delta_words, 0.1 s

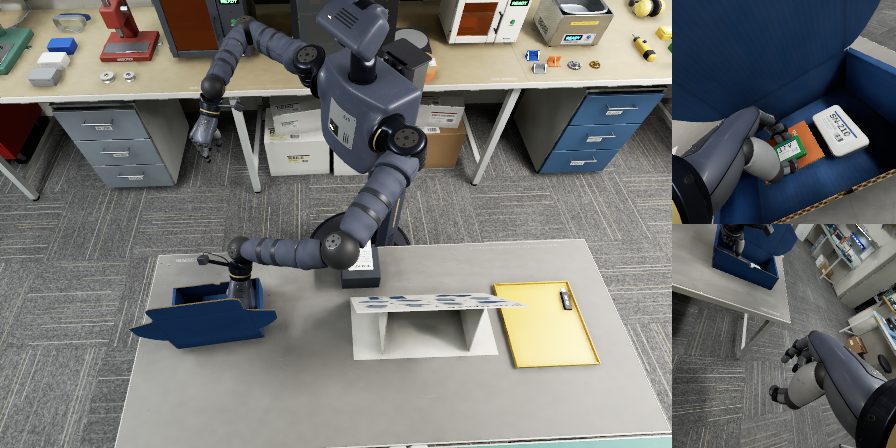R -414 1003 955, 0 100 0, -41 0 -91, 25, tips 15 19 124, 15 75 126, 6 44 74, -10 40 66, -21 39 60. L -308 1159 457, -21 98 -3, -13 0 99, 30, tips 16 -23 124, 24 -68 126, 7 -68 125, -10 -43 56, -22 -42 51. Base. Camera 1186, 0 83 56, 100 0 0

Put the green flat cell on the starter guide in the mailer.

R right 0 close 1t500500500m500501499r500500500l499500499 L right 1 down 1 near 1 tipaway 0 close 15t501492499i499504499m500504499r500500500l501501500 B500500500
